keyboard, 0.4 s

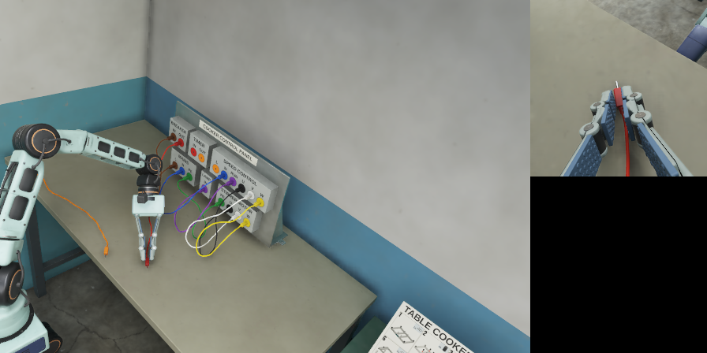R -161 1045 977, 17 71 -69, -97 0 -24, 11. Base. Camera 1072, 12 57 81, 98 -20 0

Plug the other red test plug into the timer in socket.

> r4 x11
